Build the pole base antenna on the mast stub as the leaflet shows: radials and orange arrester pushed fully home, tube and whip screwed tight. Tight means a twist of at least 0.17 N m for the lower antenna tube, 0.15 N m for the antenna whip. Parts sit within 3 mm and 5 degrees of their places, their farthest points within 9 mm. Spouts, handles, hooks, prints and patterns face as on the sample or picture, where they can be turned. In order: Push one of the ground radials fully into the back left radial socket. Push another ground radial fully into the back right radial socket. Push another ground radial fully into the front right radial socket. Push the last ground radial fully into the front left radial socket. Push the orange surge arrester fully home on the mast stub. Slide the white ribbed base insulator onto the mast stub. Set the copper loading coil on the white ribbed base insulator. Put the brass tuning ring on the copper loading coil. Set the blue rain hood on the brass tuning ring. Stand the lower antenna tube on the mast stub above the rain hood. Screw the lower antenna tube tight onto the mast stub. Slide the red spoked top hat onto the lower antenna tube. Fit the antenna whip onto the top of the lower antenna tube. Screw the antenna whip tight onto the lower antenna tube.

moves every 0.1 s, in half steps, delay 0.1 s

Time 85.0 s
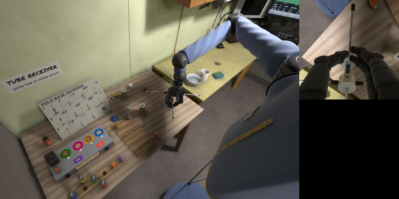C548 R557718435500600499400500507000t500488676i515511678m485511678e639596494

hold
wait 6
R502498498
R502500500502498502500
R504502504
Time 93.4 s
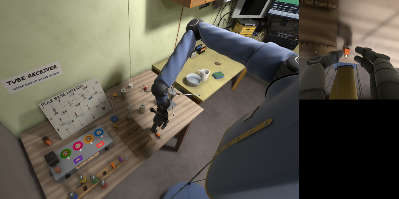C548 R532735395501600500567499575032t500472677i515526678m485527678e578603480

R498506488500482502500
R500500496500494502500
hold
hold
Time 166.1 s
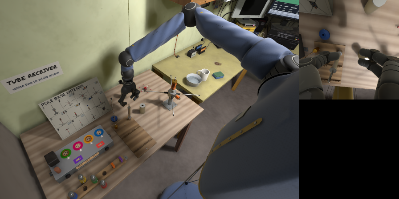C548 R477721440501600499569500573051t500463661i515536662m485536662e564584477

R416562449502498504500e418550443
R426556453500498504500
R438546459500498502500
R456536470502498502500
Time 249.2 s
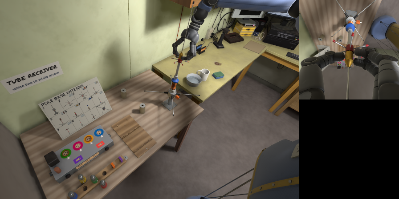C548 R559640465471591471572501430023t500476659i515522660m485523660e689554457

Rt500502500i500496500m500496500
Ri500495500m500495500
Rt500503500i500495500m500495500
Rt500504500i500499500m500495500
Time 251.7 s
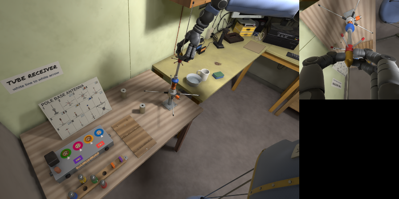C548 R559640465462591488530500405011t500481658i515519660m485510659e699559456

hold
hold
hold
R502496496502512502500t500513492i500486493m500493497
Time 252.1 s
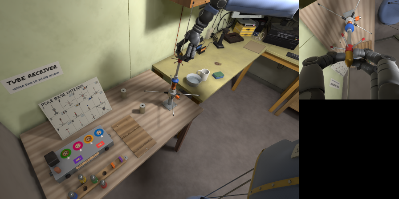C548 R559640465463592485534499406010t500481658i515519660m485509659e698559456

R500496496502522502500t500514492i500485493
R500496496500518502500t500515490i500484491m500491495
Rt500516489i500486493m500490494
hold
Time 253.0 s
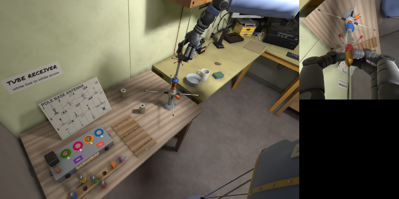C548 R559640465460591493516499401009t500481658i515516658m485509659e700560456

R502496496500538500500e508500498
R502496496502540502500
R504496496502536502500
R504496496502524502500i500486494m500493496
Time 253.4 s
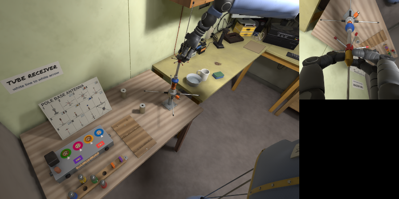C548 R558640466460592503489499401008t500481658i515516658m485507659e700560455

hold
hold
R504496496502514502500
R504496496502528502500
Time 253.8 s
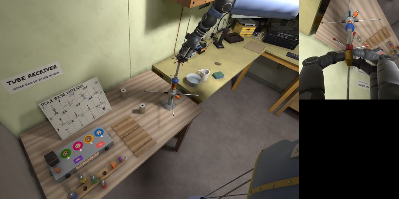C548 R558640466461592506482499402008t500481659i515517658m485507659e700560455

R504496494502534502500t500517488i500487495m500494496
R502496494502532502500e492490500
R502496494502532502500
R502496494502532502500
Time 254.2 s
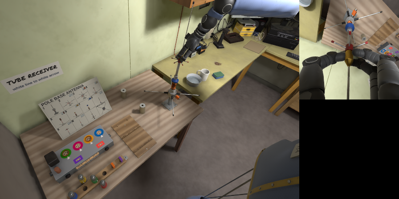C548 R558640466463592515461499408008t500481659i515517658m485507659e698558456

R504496494502522502500
hold
hold
R504496494504516500500
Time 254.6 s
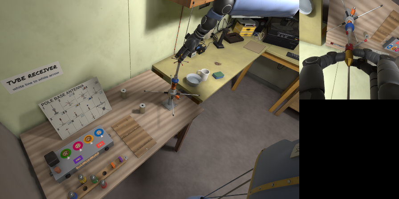C548 R558640467464592519450498413008t500481659i515517658m485507659e696557456

R502496494504528500500
R502496492502532500500t500517487m500495498
R502496494502532500500
R502496494502532500500
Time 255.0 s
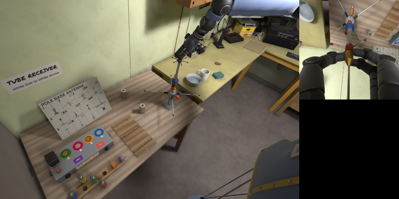C548 R558640467469592525436498424008t500481659i515517658m485506659e692555456

R502496492504532500500
R500496494504520500500
hold
hold
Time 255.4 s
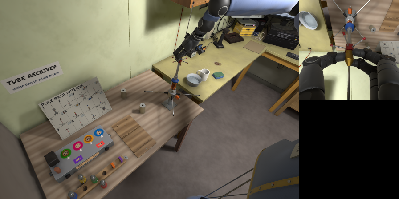C548 R559640467473592529424498435008t500482659i515517658m485506659e687553457

R502496494502486500500e516506498
R500496494502468500500
R502496494504460500500
R502496492504462500500
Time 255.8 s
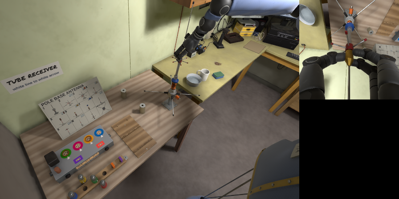C548 R558640467468592525435498424007t500482658i515517658m485505659e691554457

R500498492502476498500t500519487i500482494m500494498
hold
hold
hold
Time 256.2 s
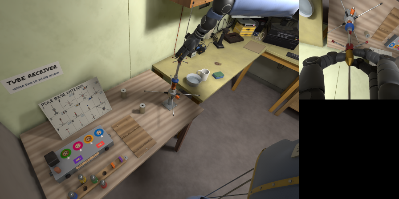C548 R558640467465592520446498416006t500482658i515518659m485504660e695557456

R500498494504508500500
R500496494504518500500
R500496494504522498500e482486502
R500496496504520498500
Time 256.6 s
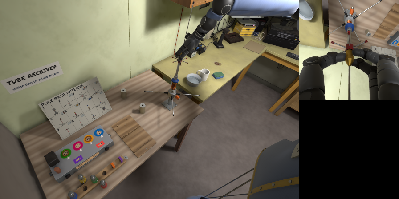C548 R559640467467592523439498421006t500482658i515517659m485505660e694556456

R498496496504512500500
R500496496504506500500
hold
hold
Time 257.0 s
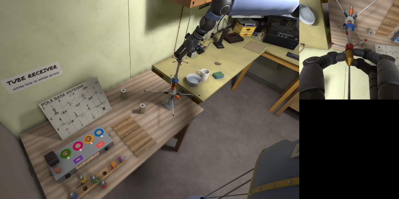C548 R559640467469592525433498426006t500482658i515517659m485505660e691554457

Rt500515491i500486495m500496497
R500496496504504500500t500505497i500495499m500498499
Rt500499500i500501500m500501500
Rt500498499i500502500m500502500
Rt500497499i500504500m500503500
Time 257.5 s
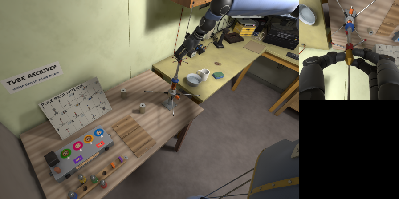C548 R559640467470592526432498426007t500481659i515517660m485506661e690554457

R500496494t500496499i500505500m500504499
R502494492504500500500t500489501i500512500m500519499
R504490492t500487501i500515502m500528498
R504480490502498500500t500491501i500510500m500526498
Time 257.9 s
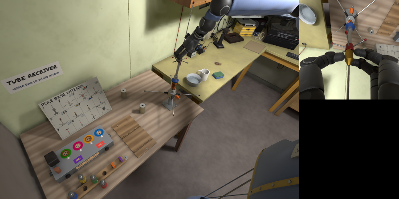C548 R559640467470591528432500427020t500475658i515524660m485513660e690553457

R506472488500498498500i500503500m500511500
R516468480498500496500m500501501
R526470470496496494500t500501499m500497501
R546474470496474496500t500501499i500499500e560518489
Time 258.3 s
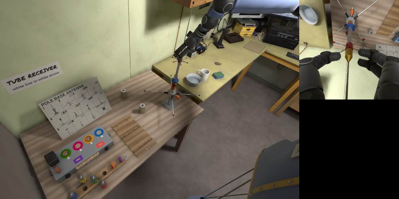C548 R560636465470591528433501426045t500466659i515533660m485535659e691552456

R562478477498448498500
R572486495500436500500
R572496513500432500500
R562500517498438498500
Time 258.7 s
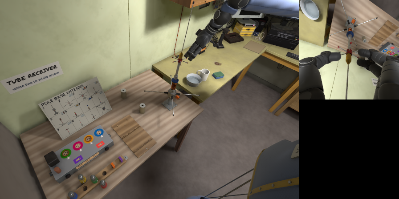C548 R573631460465592516460501408042t500467658i515532660m485532660e709560453

R534498508498464498500
R506498498500488500500
R496496494
hold
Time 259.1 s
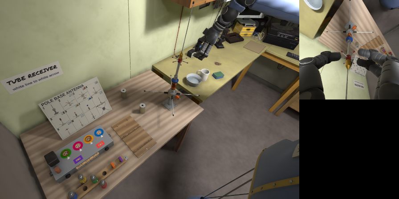C548 R581631463462592505489500401042t500467658i515532660m485532660e719568450

hold
hold
hold
R500502496
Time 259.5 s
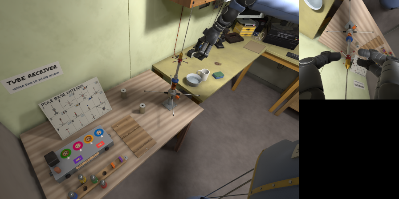C548 R581631463462592505488501401042t500467658i515532660m485532660e719568450

R494524490500508500500
R490548484500516502500
R484564484502520504500e502514500
R478568488502520504500e496510504
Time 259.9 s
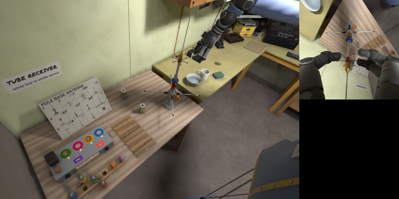C548 R580635462462592506484500401042t500467658i515532660m485532660e719569450

R472546498502514504500e486506508
R472524504500508504500e484498506
R482506504
R496498498
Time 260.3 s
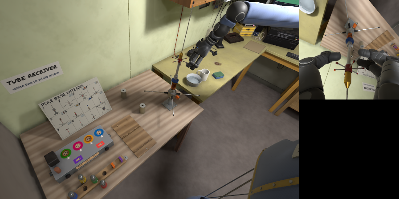C548 R574648462461591512471500404042t500467658i515532660m485532660e715569452

hold
hold
hold
R502496502
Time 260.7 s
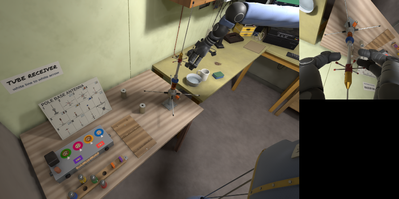C548 R574648462460591512471500404042t500467658i515532660m485532660e715569452

R504496506
R506498506
R508498506
R508496506m500499500
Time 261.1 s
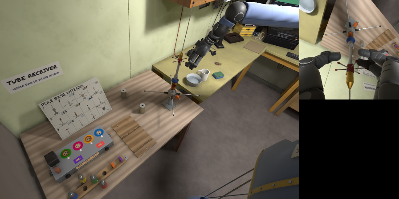C548 R574648464460591512471500404043t500467658i515532660m485533660e715569451

R508496506m500497500
R506498506m500494499
Rm500492499
R502498498m500490498
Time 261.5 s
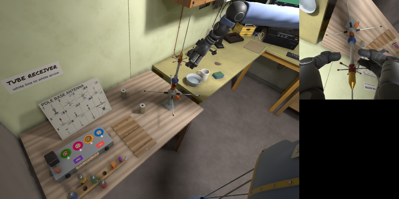C548 R575648465460591512471500404045t500467658i515532660m485538662e716570451

Rm500488497
Rm500488497
R502498498m500487496
Rm500486496
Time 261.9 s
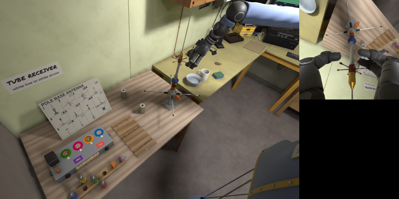C548 R575648465460591512471500404045t500467658i515532660m485537662e716570451

Rm500486496
Rm500486495
R506496504m500485495
R508496508m500485495
R508498512m500484494
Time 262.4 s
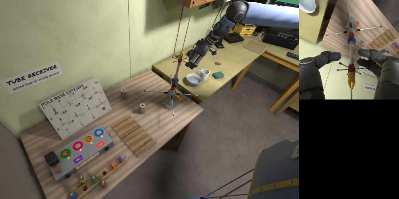C548 R575648465460591512471500404044t500467658i515532660m485536661e716570451

R502498496500500500500m500482494
R500496494m500480493
Rm500481493
hold
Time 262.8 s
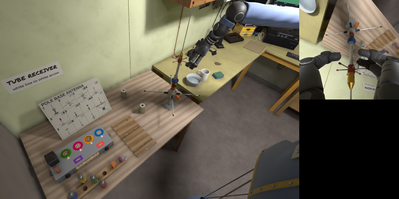C548 R575648464461591512472501404043t500467658i515532660m485534661e716570451

hold
Rm500482493
R504496502t500503500i500498500m500490496
R504494492t500505500i500495500m500498499
R502488478t500505500i500495500m500501500
R506470474i500495500
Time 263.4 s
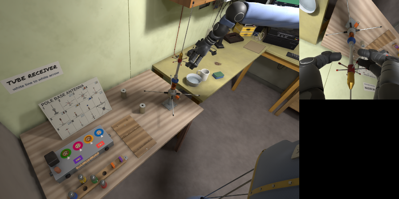C548 R575648464461591513472501404039t500470658i515530660m485533661e716570451

R508450478500500500500t500502500i500496500
R490442492500500496500t500502500i500497500
R466440510498500492500t500498500i500499500m500500499
R448458518t500503498i500496498m500495498e440454515
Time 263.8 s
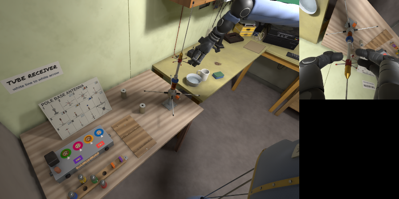C548 R576640461461591513471501404034t500473658i515525660m485534661e715567452

R440478517t500502500i500499500m500495499e448460512
R448498516502500502500t500499500m500497500
R458510512502500506500t500505498i500495499m500495499
R472516506502500508500t500501501i500501501m500496501
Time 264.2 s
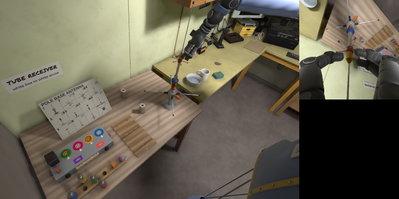C548 R563635465464592512471501404030t500474658i515523660m485530659e702558454

R488520504m500496501
R498516500502500504500i500503501m500496501
Rt500504498i500496498m500496498
Rt500499500i500501500m500498500
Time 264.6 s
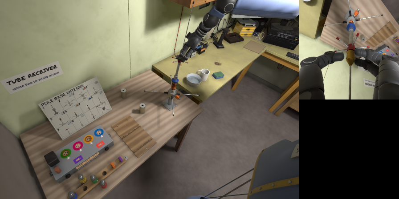C548 R559639467460591512471501404026t500476659i515523660m485526660e701560455

Ri500501500
Rt500500501i500499501m500499501
Rt500504500i500496500m500495500
Rt500505500i500495500
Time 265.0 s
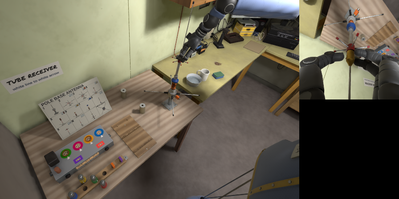C548 R559639467460591513472501404025t500476658i515523660m485523660e701560455

Rt500504500i500495500m500495500
Rt500503500i500501500m500495500
Rt500503500i500501500m500495500
Rt500503500m500499500
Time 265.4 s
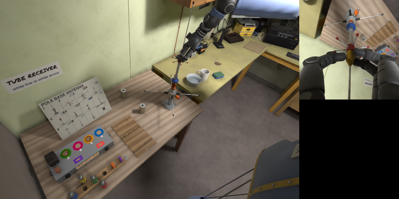C548 R559639467460591513471501404015t500481659i515519661m485518660e701560455

Rt500503500m500501500
Rt500502498i500496498m500496498
Rt500506496i500492497m500492496
Rt500510493i500488494m500488494
R500496496500490500500t500511493i500488494m500489494
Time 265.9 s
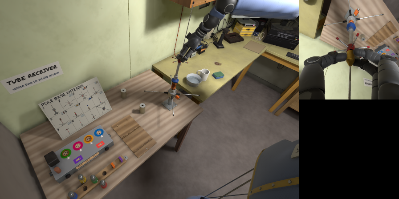C548 R559639467460591512471501404011t500484658i515520660m485515660e701560455

R500496498500478500500t500512492i500487493m500489494
R502496498500470500500t500514492i500485493m500488494
R502496496502468500500
R502496496502470500500t500514492i500484492m500487493
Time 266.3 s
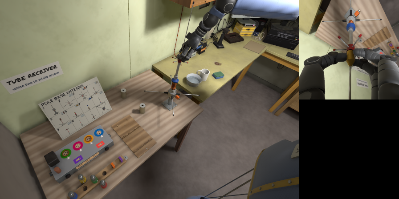C548 R559640467459591505488500401010t500484657i515520660m485514660e702561455

R502496496500470500500e504498498
R502496496500478500500
hold
R504496496502496502500
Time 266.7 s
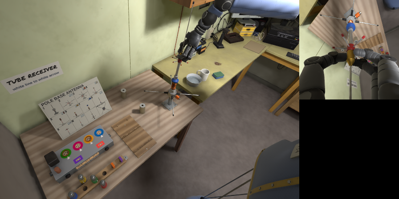C548 R559639467459591498505500400009t500485657i515520660m485512660e702561455

hold
R504496496502496502500
R504498496502476500500
R504498496502448500500
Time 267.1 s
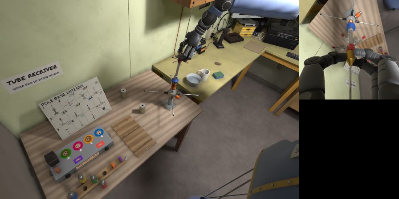C548 R559639467458591497506500400009t500485657i515520660m485512660e702561455

R504498496502434500500t500515492i500482491m500489493
R504498496500428502500e466486508
R506500496500428502500
R506500498502430502500e442472508
